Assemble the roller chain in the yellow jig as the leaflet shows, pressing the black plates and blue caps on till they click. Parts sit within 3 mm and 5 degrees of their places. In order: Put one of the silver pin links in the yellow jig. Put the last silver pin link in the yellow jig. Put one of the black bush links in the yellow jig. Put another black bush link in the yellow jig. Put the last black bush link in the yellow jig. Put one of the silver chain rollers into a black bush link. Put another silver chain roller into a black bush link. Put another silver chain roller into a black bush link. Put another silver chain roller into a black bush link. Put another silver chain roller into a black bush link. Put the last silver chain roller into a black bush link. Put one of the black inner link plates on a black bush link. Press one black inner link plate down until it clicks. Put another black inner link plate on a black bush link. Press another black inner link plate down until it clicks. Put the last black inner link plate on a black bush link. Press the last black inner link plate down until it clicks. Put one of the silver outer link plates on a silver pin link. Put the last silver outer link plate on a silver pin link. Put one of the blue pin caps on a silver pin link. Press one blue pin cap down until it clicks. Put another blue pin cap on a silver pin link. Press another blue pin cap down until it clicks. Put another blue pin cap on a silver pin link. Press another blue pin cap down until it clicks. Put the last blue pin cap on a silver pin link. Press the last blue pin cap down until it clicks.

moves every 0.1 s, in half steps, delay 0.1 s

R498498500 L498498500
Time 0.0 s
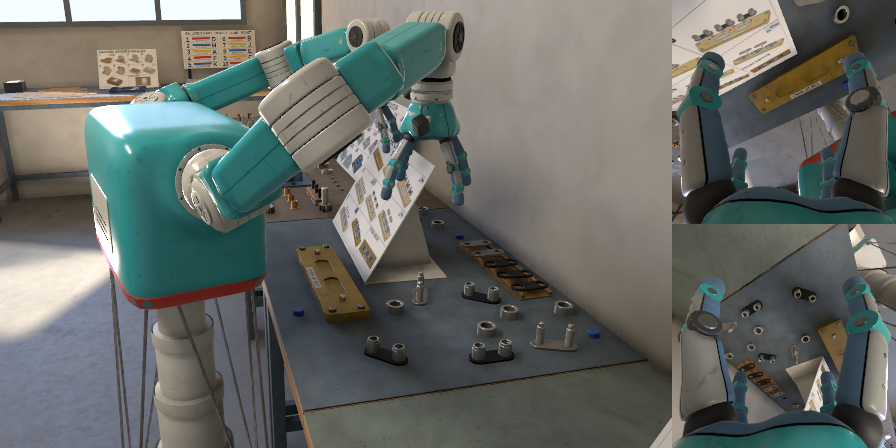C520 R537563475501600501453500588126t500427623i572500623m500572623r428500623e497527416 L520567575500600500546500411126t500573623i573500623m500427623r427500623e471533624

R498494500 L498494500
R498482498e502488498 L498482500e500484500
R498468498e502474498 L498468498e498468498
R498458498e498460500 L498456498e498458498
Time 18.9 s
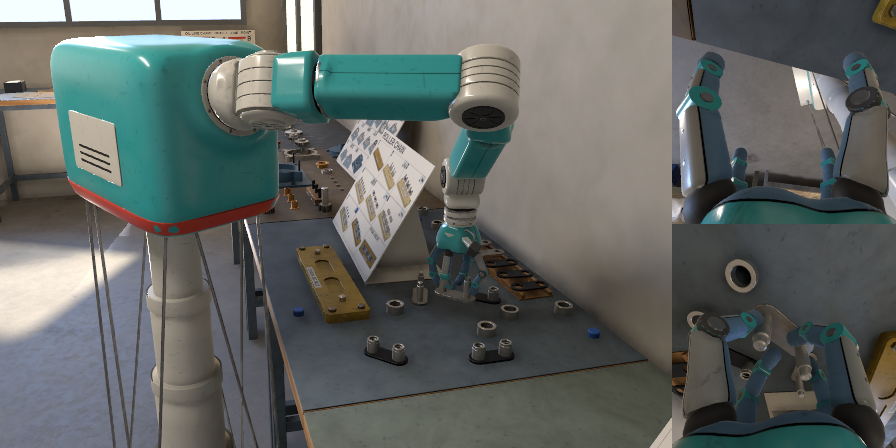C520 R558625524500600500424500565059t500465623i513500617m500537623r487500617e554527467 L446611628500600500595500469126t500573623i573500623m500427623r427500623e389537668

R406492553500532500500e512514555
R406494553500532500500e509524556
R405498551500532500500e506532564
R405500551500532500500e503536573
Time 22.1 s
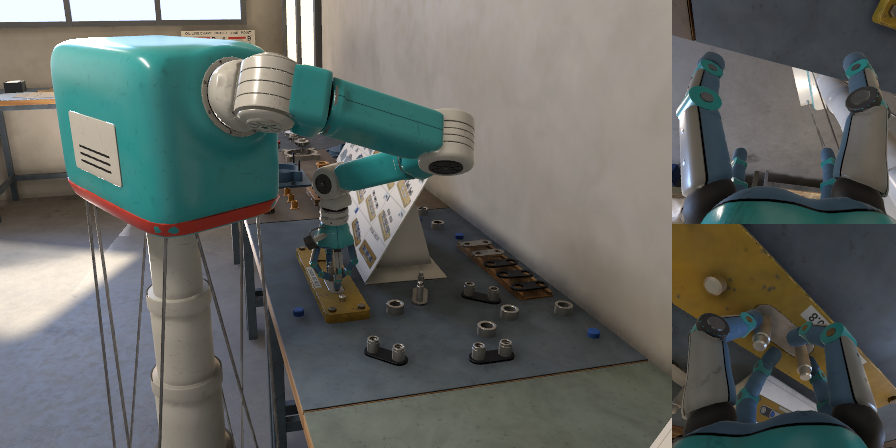C520 R502636555499600501481499598059t500464623i513500617m500537623r487500617e549554508 L446611629500600500595500469126t500573623i573500623m500427623r427500623e389537668

Rt500497500i504500501m500503500r496500501
Rt500496500i505500501m500504500r495500501
Rt500490500i523500505m500510500r477500505
Rt500493500i525500505m500508500r475500505
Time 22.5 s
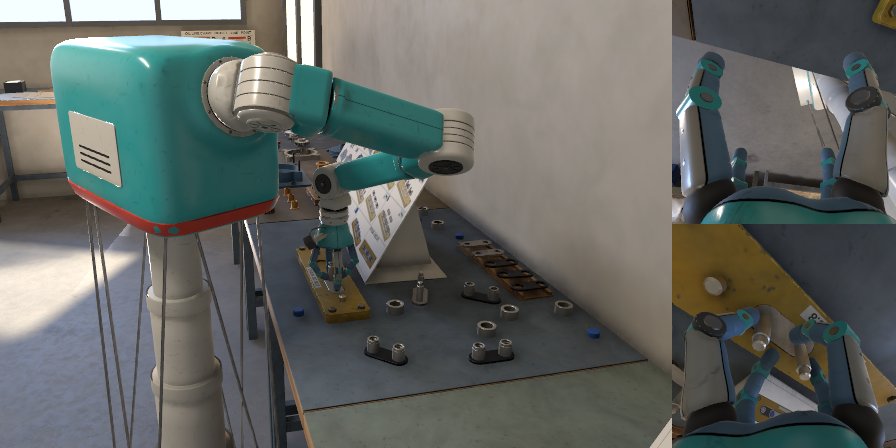C520 R502636555499600501481499598068t500460623i517500618m500541623r483500618e549554508 L446611628500600500595500469126t500573623i573500623m500427623r427500623e389537668

Rt500497500i523500504m500503500r477500504
Ri514500502m500498500r486500502
R499494497
R499472497m500498500
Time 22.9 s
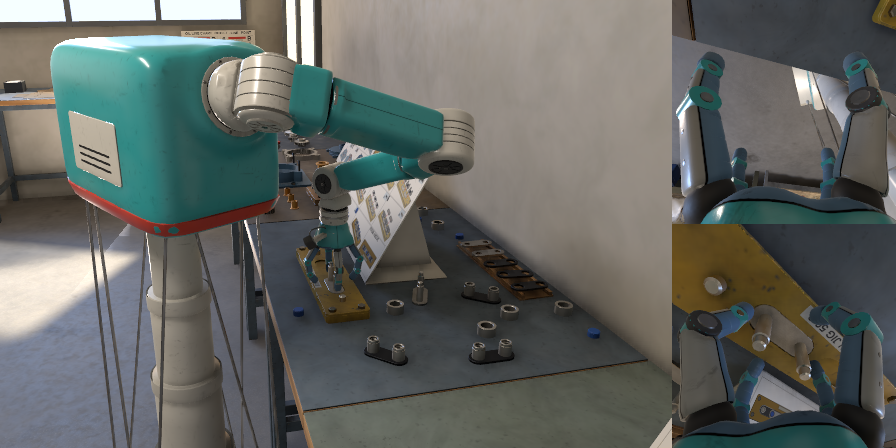C520 R502636555499600501481499598077t500455623i541500623m500546623r459500623e549554508 L446611628500600500595500469126t500573623i573500623m500427623r427500623e389537668

R502446497i502500500r498500500e512460500
R509436475500504500500
R518442450500510500500t500499500i503500500m500501500r497500500
R537464428500514500500
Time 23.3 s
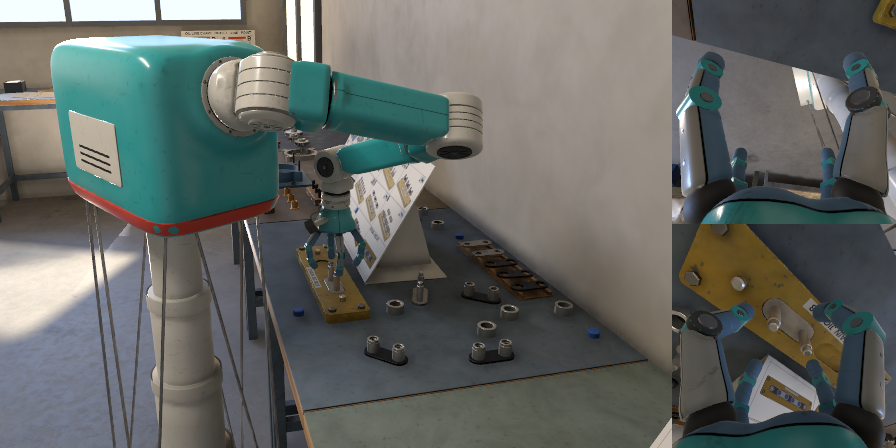C520 R503626552499600501483499599076t500455623i544500623m500544623r456500623e552547506 L446611629500600500595500469126t500573623i573500623m500427623r427500623e389537668

R554486420498518499500
R572496444498520499500
R589498477498522499500
R597500508498520499500
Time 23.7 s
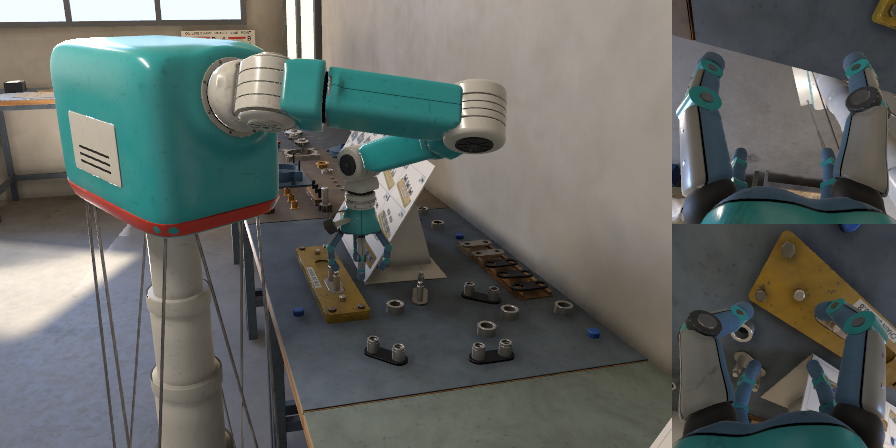C520 R517623539499600501497499600077t500455623i546500623m500545623r454500623e556540487 L446611628500600500595500469126t500573623i573500623m500427623r427500623e389537668

R598500530498518499500
R597502539501516498500
R591506540501516498500e501494520
R571514529498512499500e501502524
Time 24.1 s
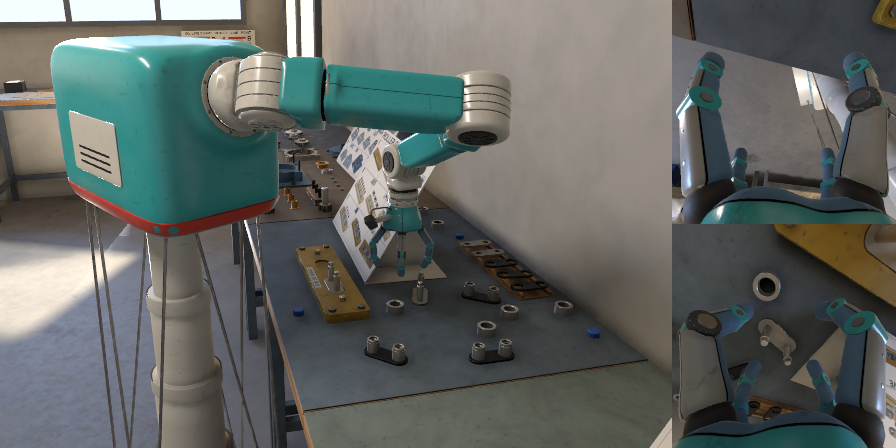C520 R539623545500600500511500599077t500455623i546500623m500545623r454500623e556536483 L446611629500600500595500469126t500573623i573500623m500427623r427500623e389537668

R547520519498508499500
R521514509
R506502502
hold
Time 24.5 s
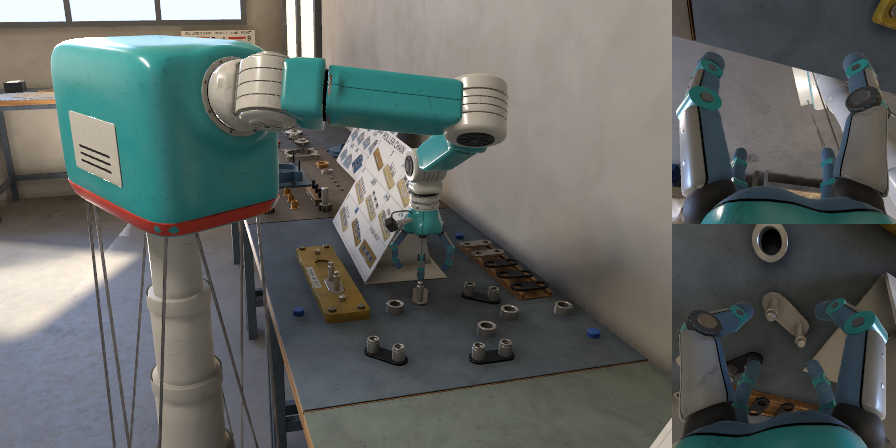C520 R547627550500600499517501599077t500455623i546500623m500545623r454500623e556538487 L446611629500600500595500469126t500573623i573500623m500427623r427500623e389537668

hold
R498512503
R497528508503502499500
R497538505
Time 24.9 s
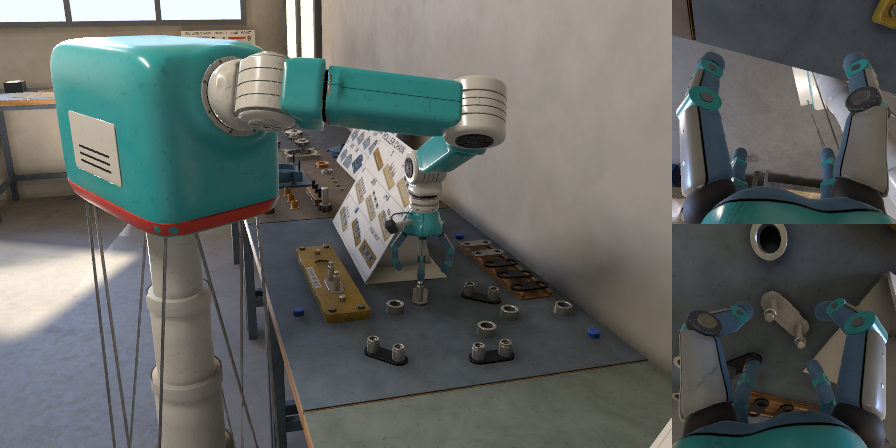C520 R547629550500600500517500599077t500454623i546500623m500545623r454500623e556539487 L446611628500600500595500469126t500573623i573500623m500427623r427500623e389537668

R500540500
R498540499
R498532499
R498518499
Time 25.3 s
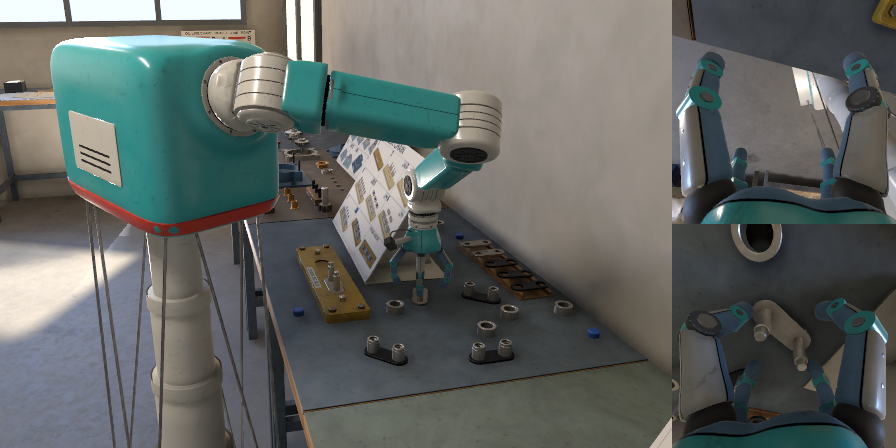C520 R547638551500600501517499598077t500454623i546500623m500545623r454500623e555545490 L446611628500600500595500469126t500573623i573500623m500427623r427500623e389537668

hold
hold
Rt500504500i496500500m500496500r504500500
Rt500512500i488500500m500488500r512500500
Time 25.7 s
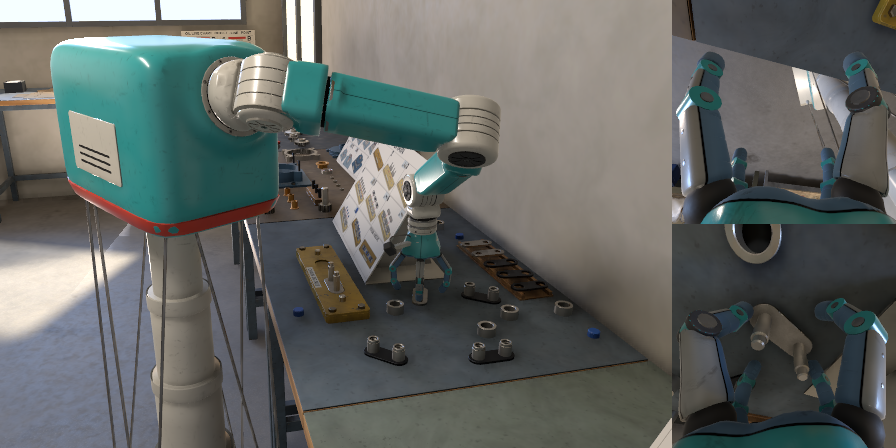C520 R547640551500600501517499598077t500455623i546500623m500545623r454500623e555546490 L446611628500600500595500469126t500573623i573500623m500427623r427500623e389537668

Rt500512500i488500500r512500500
Rt500512500i488500500m500488500r512500500
Rt500501500i498500500m500498500r502500500
Rt500507498i493500498m500489497r507500498
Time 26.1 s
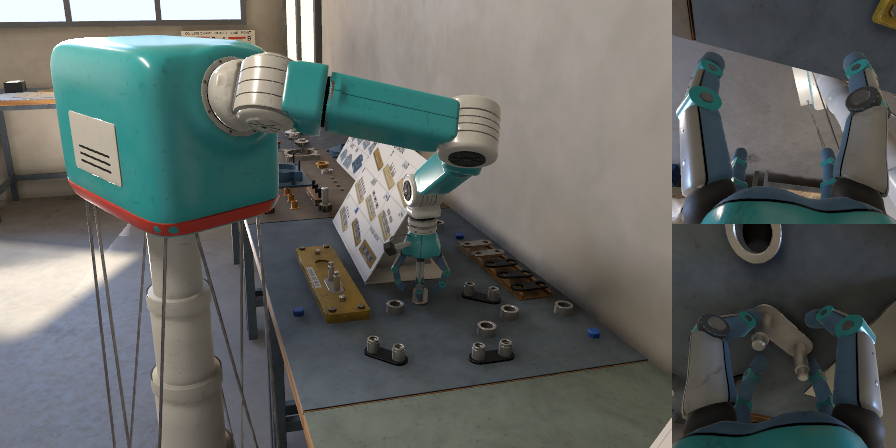C520 R547640551500600501517499598061t500464624i534500623m500538624r466500623e555546490 L446611628500600500595500469126t500573623i573500623m500427623r427500623e389537668

Rt500513496i486500495m500479494r514500495
Rt500518494i480500493m500474491r520500493
hold
Rt500520494i488500496m500472491r512500496
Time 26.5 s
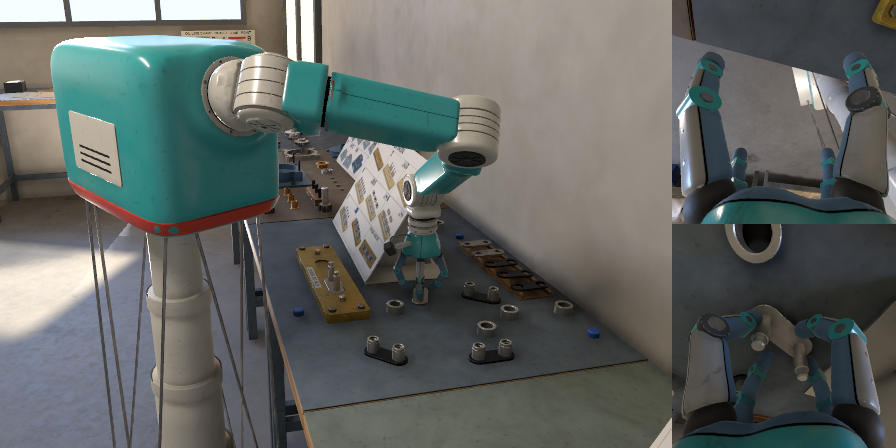C520 R547640551500600501517499598059t500464623i520500618m500536623r480500618e555546490 L446611629500600500595500469126t500573623i573500623m500427623r427500623e389537668

Ri495500499r505500499
hold
hold
R498472499
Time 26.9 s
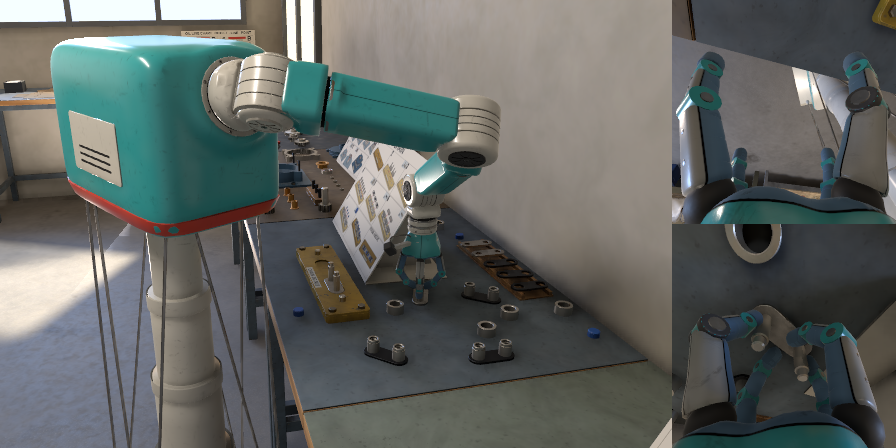C520 R547640551500600501517499598058t500465623i512500616m500536623r488500616e555546490 L446611628500600500595500469126t500573623i573500623m500427623r427500623e389537668

R493446496
R468434487500496500500
R437436472500490500500
R418442464500488500500e504464476
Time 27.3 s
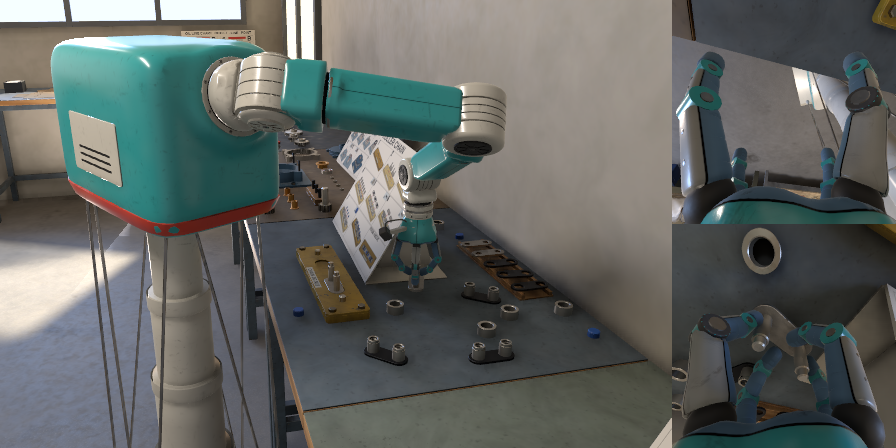C520 R543629549500600501515499599058t500465623i512500616m500537624r488500616e556541487 L446611629500600500595500469126t500573623i573500623m500427623r427500623e389537668

R413452461500488500500e501470487
R411460461500488500500e499488490
R409470465499488502500e500498500
R409482489499486502500e498518532
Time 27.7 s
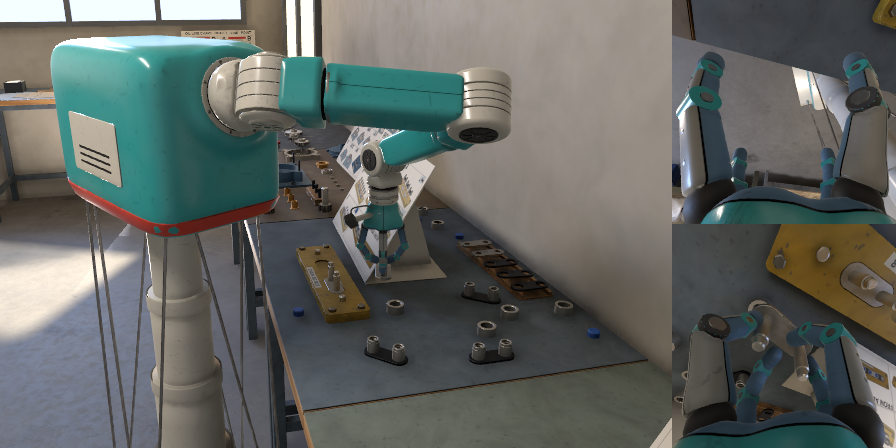C520 R524620540501600501506499600058t500465623i512500616m500537624r488500616e556535483 L446611629500600500595500469126t500573623i573500623m500427623r427500623e389537668

R412492522500484500500e497530567
R429498559500484500500e492532593
R450498584500484500500e485524605
R464498596500486500500e479514603
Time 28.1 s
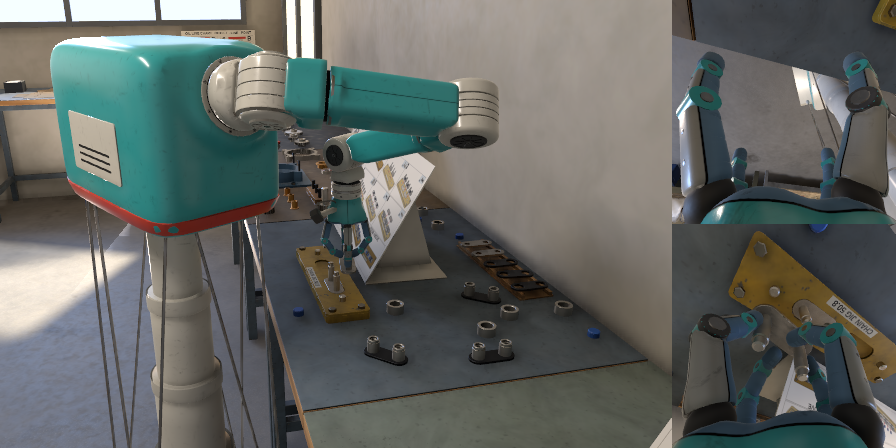C520 R507619547501600500494500600058t500465623i512500616m500537624r488500616e555540495 L446611629500600500595500469126t500573623i573500623m500427623r427500623e389537668

R468498601502486501500
R469502599502486501500
R471508596500488500500
R476526582500490500500
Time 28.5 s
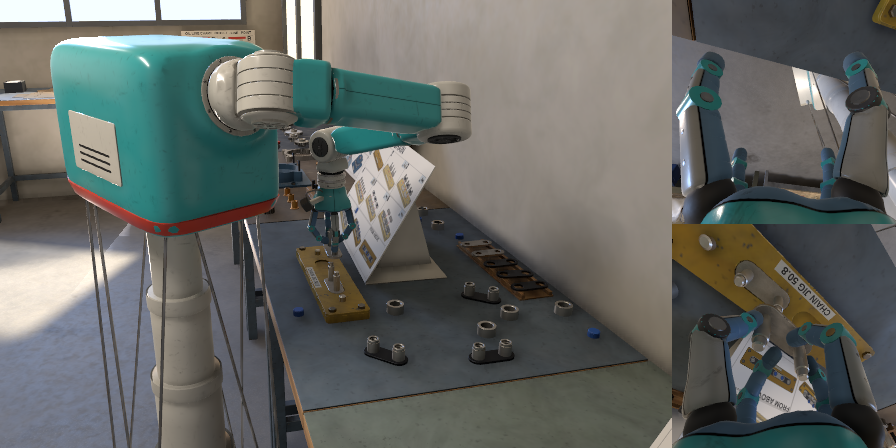C520 R500620569500600501483500599058t500465623i512500616m500537624r488500616e549544517 L446611628500600500595500469126t500573623i573500623m500427623r427500623e389537668

R481544562500492500500
R488554533500494500500
R495550511
R499526502
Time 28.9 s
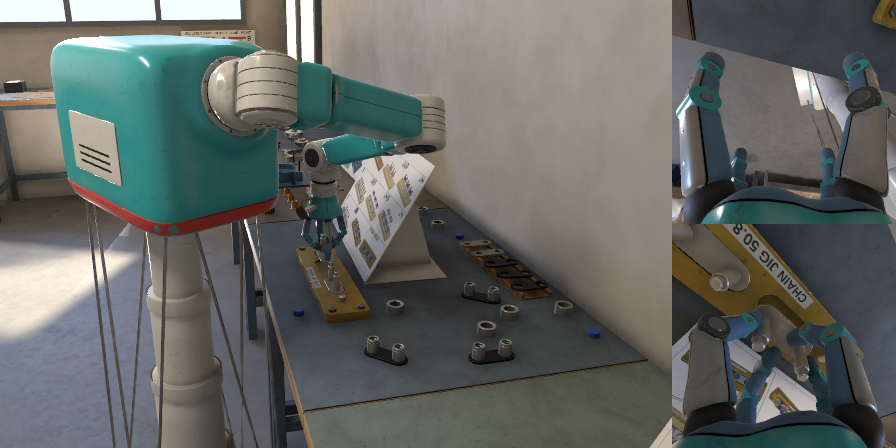C520 R496630580500600500478500598058t500465623i512500616m500537624r488500616e541551529 L446611629500600500595500469126t500573623i573500623m500427623r427500623e389537668

R498506499
hold
R499496497
hold
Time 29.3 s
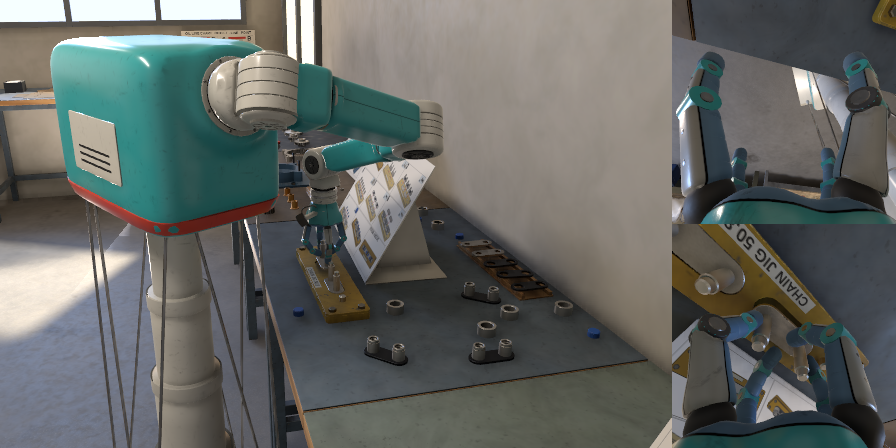C520 R496633580500600500478500598058t500465623i512500616m500537624r488500616e540553529 L446611629500600500595500469126t500573623i573500623m500427623r427500623e389537668

hold
R494498494514500490500
R491498492526502481500
R490500493521502485500
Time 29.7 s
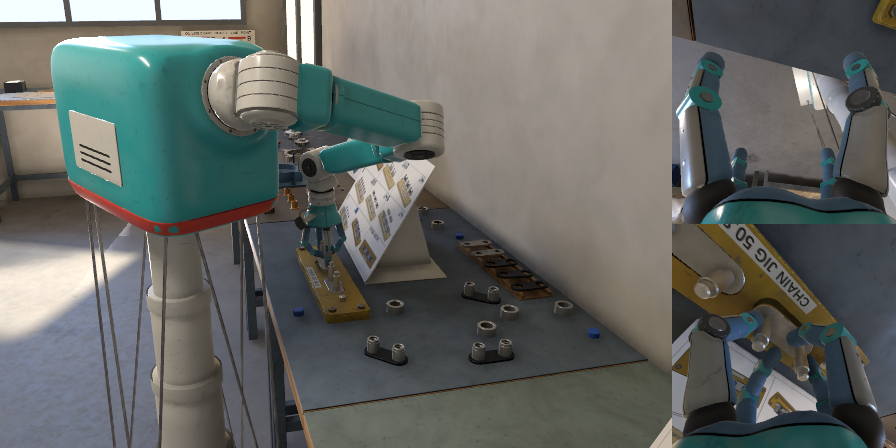C520 R496633580505600507478494597058t500465623i512500616m500537624r488500616e540553528 L446611629500600500595500469126t500573623i573500623m500427623r427500623e389537668

R494502494513500491500e500502500
R494500494
R496498495
R498500499492500505500
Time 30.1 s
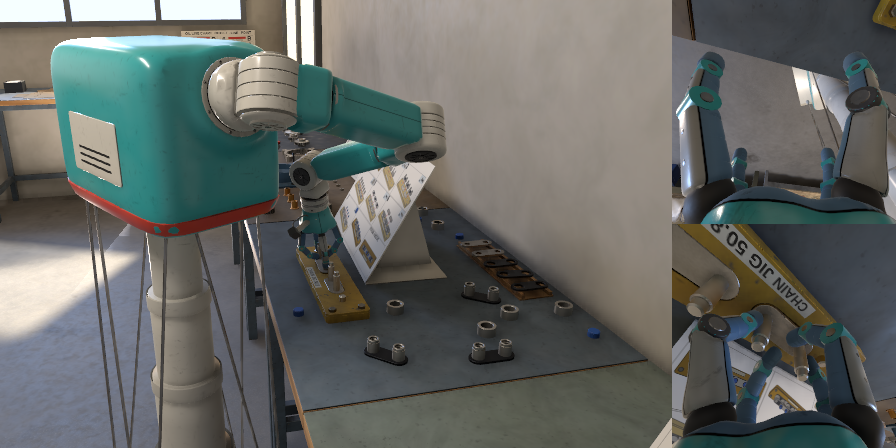C520 R495634579510598515478487597058t500465623i512500616m500537624r488500616e541554527 L446611629500600500595500469126t500573623i573500623m500427623r427500623e389537668

R501502503485500509500
R502502504482500512500
R502502504482500512500
R501498503490500508500
